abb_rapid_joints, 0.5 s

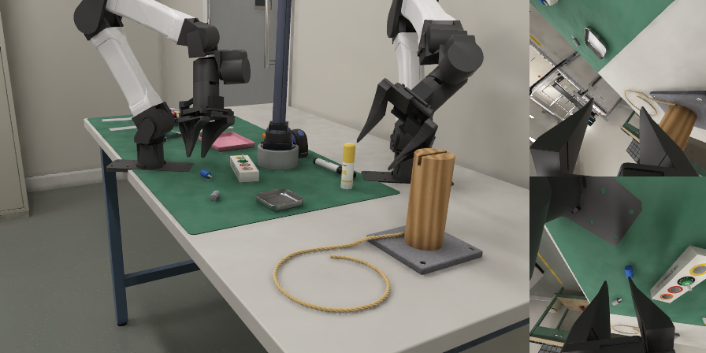R joints 79 -30 141 62 109 34, 117 -176 56, 35 5 -94, -66 73 -20, 34. L joints -5 -30 139 38 43 -11, 279 201 122, 43 -69 -58, 48 72 -50, 75. Camera 1181 83 372, -94 -9 -32, -10 99 2
T_ROB_R: MoveAbsJ [79.4,-29.9,141.1,61.7,109.3,34.5], vmax, fine, tool0;
T_ROB_R: g_MoveTo 34.0;
T_ROB_L: MoveAbsJ [-5.1,-30.0,139.1,38.2,43.2,-10.8], vmax, fine, tool0;
T_ROB_L: g_MoveTo 75.0;

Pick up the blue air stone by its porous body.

T_ROB_R: MoveAbsJ [77.6,-25.8,146.4,48.9,106.9,31.7], vmax, fine, tool0;
T_ROB_R: g_MoveTo 29.0;
